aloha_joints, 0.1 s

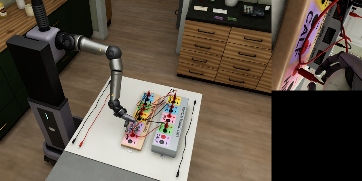R joints -29 95 85 88 4 51 -30, -188 -654 59, -77 -37 -53, 42 -91 3, 10, tips 14 24 90, 15 55 91, 5 37 62, -8 34 55. Torso joints 828. Base. Camera -943 -949 1185, 67 25 -69, 35 -94 1
[-0.513, 1.650, 1.476, 1.535, 0.077, 0.891, -0.530, 0.12, 0.014, 0.024, 0.090, 0.015, 0.055, 0.091, 0.005, 0.037, 0.062, -0.008, 0.034, 0.055, 0.828, 0.000, 0.000, 0.000]

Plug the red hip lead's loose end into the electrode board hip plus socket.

[-0.515, 1.667, 1.470, 1.543, 0.055, 0.865, -0.530, 0.13, 0.014, 0.024, 0.090, 0.015, 0.055, 0.091, 0.005, 0.037, 0.062, -0.008, 0.034, 0.056, 0.828, 0.000, 0.000, 0.000]
